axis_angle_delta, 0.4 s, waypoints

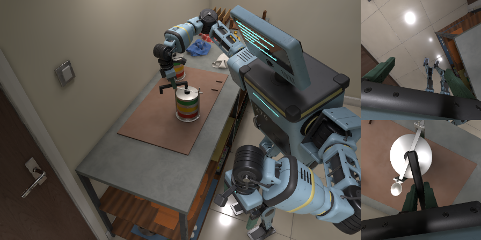R 386 -434 254, -20 3 -98, 15 99 0, 15. L 498 340 358, 0 0 -100, 0 -100 0, 110. Base. Camera 779 627 1077, -27 -67 -69, -92 40 -4

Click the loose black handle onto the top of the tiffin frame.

right position: -3.7 -0.2 1.2; rotation: 0.01 0.01 -1.00 17.7; gripper: 0.0
left position: 0.0 0.0 0.0
